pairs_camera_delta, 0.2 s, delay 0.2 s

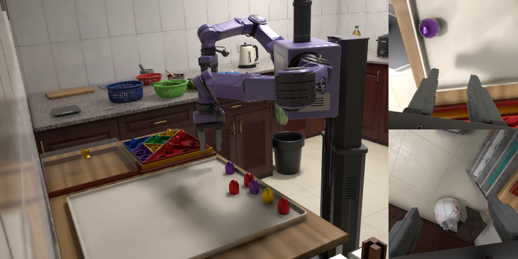R 74 -213 1624, 8 95 30, -42 31 -85, 94. L 54 58 1180, 7 95 31, -99 11 -12, 42. Base. Camera 502, -8 -95 -31

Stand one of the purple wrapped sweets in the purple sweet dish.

R: position x=+0 y=+0 z=+0 rotation rx=+0.0 ry=+0.0 rz=+0.0 | L: position x=+53 y=+21 z=-45 rotation rx=-0.3 ry=+0.2 rz=-0.4 | base forward=+0 left=+0 turn_left=+0.0
